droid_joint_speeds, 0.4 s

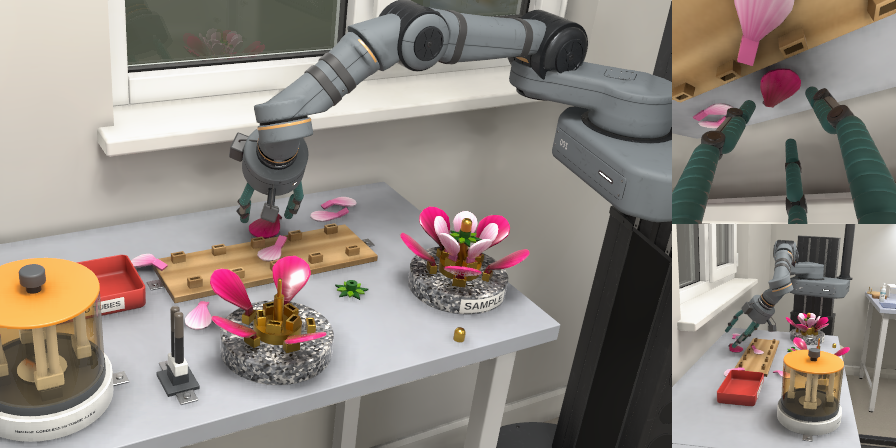R joints 40 -54 74 51 -64 89 67, 639 -164 57, -7 -63 -78, 87 34 -36, 74. Torso joints 821. Base. Camera 950 1155 746, -28 -84 -47, -96 28 7

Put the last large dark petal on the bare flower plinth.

[-0.03, 0.07, 0.06, -0.05, 0.00, -0.01, 0.01, 0.42, 0.000, 0.000, 0.000, 0.000]
